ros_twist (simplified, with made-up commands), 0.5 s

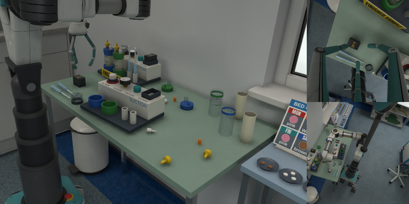R 311 215 917, 0 -1 -100, 7 -100 1, 73, tips 0 -43 199, 37 22 200, -37 21 200. Base. Camera -241 -1096 1394, 55 72 -44, 80 -59 3

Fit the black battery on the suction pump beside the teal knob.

twist: {linear: {x: -0.002, y: 0.015, z: -0.055}, angular: {x: 0.00, y: 0.00, z: 0.04}}
gripper: {position: 0.073}
thumb: {thumb_x: 0.000, thumb_y: 0.000, thumb_z: 0.000}
index: {index_x: 0.000, index_y: 0.000, index_z: 0.000}
middle: {middle_x: 0.000, middle_y: 0.000, middle_z: 0.000}
cmd_vel: {linear: {x: 0.000, y: 0.000}, angular: {z: 0.000}}
